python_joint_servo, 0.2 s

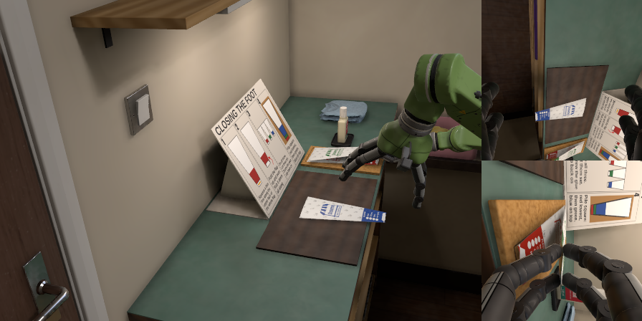R joints 8 -25 65 46 36 -15 -29, 689 -255 839, 97 -2 -25, 25 -1 97, 0, tips 18 -6 148, 18 9 148, -18 7 148, -18 -9 148. L joints 23 29 72 26 138 148 -72, 628 347 1064, 32 -18 -93, 95 6 32, 126, tips 19 74 147, 18 -74 146, -18 -74 146, -18 74 146. Torso joints 632. Base. Camera 570 1221 1572, 33 -82 -46, -94 -34 -6
right.servo_j([0.144, -0.433, 1.132, 0.807, 0.627, -0.261, -0.512])
right.gripper.move(0.000)
right.move_thumb(0.018, -0.006, 0.148)
right.move_index(0.018, 0.009, 0.148)
right.move_middle(-0.018, 0.007, 0.148)
right.move_ring(-0.018, -0.009, 0.148)
left.servo_j([0.398, 0.514, 1.263, 0.453, 2.414, 2.583, -1.254])
left.gripper.move(0.126)
left.move_thumb(0.019, 0.074, 0.147)
left.move_index(0.018, -0.074, 0.146)
left.move_middle(-0.018, -0.074, 0.146)
left.move_ring(-0.018, 0.074, 0.146)
torso.move(0.632)
base.move(0.000, 0.000, 0.000)

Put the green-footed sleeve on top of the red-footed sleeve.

right.servo_j([0.146, -0.427, 1.112, 0.815, 0.640, -0.258, -0.527])
right.move_thumb(0.018, 0.001, 0.145)
right.move_index(0.018, -0.002, 0.144)
right.move_middle(-0.018, -0.003, 0.144)
right.move_ring(-0.018, -0.001, 0.145)
left.move_thumb(0.019, 0.075, 0.147)
